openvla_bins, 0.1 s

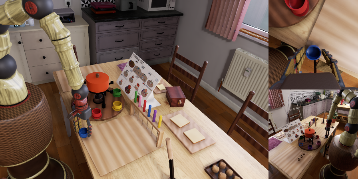R -288 237 1165, -7 82 57, 86 34 -38, 68. Base. Camera 927, 7 -82 -57

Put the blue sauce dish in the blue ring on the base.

128 128 128 128 128 128 60 128 128 128
